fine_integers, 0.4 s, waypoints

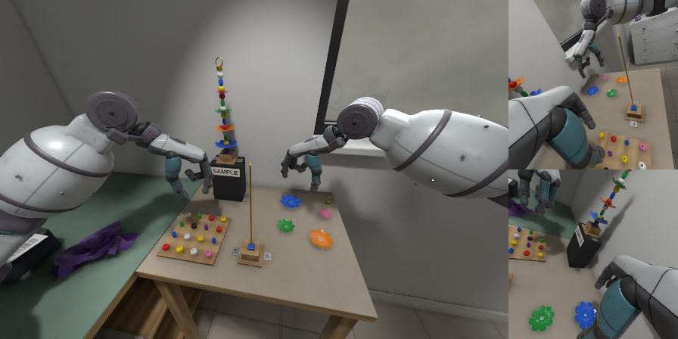R 758 -51 952, 1 1 -100, 60 80 2, 62, tips 21 2 154, 21 114 155, 9 54 93. L 616 245 976, -11 -8 -99, -65 76 1, 21, tips 22 -28 154, 23 -86 155, 8 -55 93. Base. Head 10 30. Camera 265 15 1266, 85 15 -50, 17 -99 0
75758,-5090,95233,9887,29768,227,6182,2150,204,15352,2118,11416,15454,850,5435,9288,61572,24452,97586,10376,-28288,589,2126,2152,-2847,15356,2290,-8570,15490,832,-5457,9294,0,0,0,1713,5216

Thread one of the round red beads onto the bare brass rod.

75637,-4998,95295,9909,29728,218,6222,2145,190,15348,2123,11443,15451,851,5461,9332,61535,23518,96186,10418,-28284,703,1613,2155,-3241,15316,2282,-8241,15492,834,-5460,9342,-1,-2,1,1712,5221
